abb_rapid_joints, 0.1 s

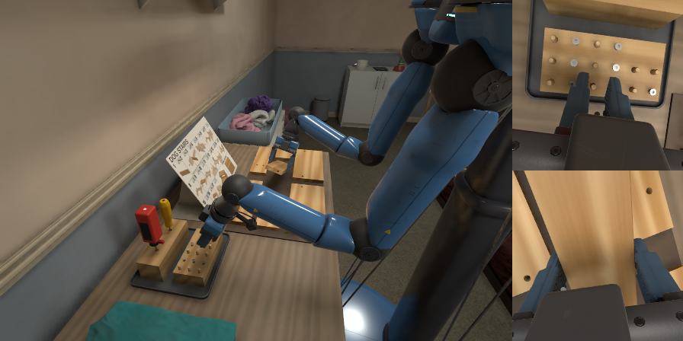R joints 16 5 106 27 -104 -98, 490 -229 117, 20 40 -90, 98 -3 20, 72. L joints 4 7 104 1 -82 1, 577 252 123, 48 3 -87, 10 -100 2, 20. Torso joints 712. Base. Camera 254 707 681, 29 -80 -52, -94 -34 0
T_ROB_R: MoveAbsJ [15.7,5.3,105.6,26.8,-104.1,-98.2], vmax, fine, tool0;
T_ROB_R: g_MoveTo 71.6;
T_ROB_L: MoveAbsJ [4.4,6.8,104.0,0.6,-81.8,1.4], vmax, fine, tool0;
T_ROB_L: g_MoveTo 20.3;
Set_torso [712.2];
Set_base [0.0,0.0,0.0];

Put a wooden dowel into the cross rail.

T_ROB_R: MoveAbsJ [19.3,5.3,105.2,35.7,-103.2,-96.9], vmax, fine, tool0;
T_ROB_R: g_MoveTo 61.7;
T_ROB_L: MoveAbsJ [4.2,5.7,101.3,-0.1,-77.3,-0.3], vmax, fine, tool0;
Set_base [0.0,-0.1,0.0];
